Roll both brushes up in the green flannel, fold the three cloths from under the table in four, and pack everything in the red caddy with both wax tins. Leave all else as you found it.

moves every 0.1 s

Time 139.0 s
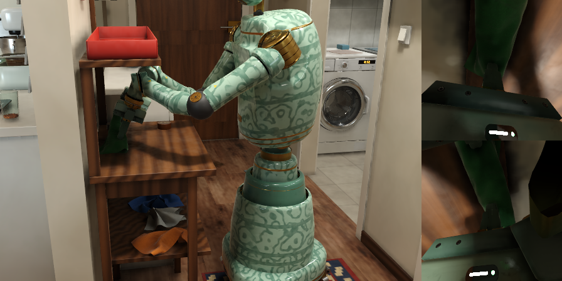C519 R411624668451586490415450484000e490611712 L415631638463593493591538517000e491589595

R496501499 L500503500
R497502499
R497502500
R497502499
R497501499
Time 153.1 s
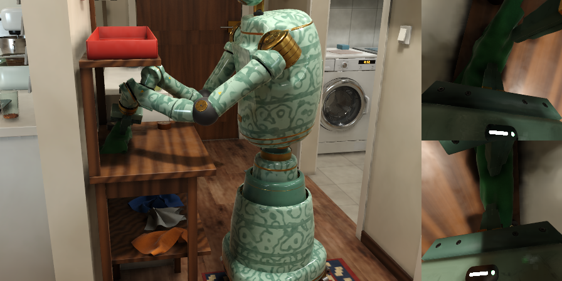C519 R418626670457590492412456483000e491612714 L415630651472584546596519523000e494594594

R495503499
R495502498
R494502499
R494502499
R494502499
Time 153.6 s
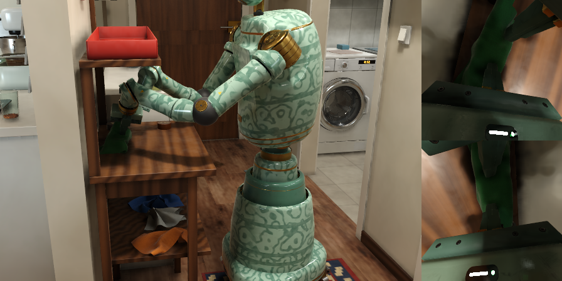C519 R415627670457590492412456483000e490611712 L415630651473584546596519523000e494594594

R494501499
R494501499
R494501499
R495501499
R495501499
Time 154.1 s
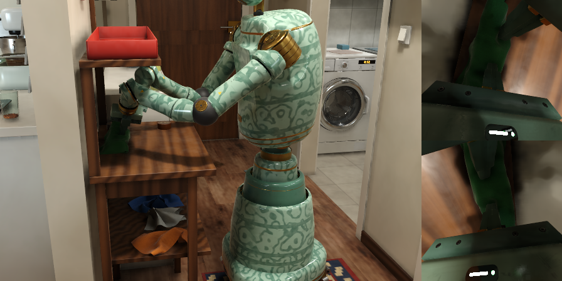C519 R412627669457590492412456483000e489610710 L415630651472584546596519523000e494594594

R495502499
R495501499
R495501499
R495501499
R496501499
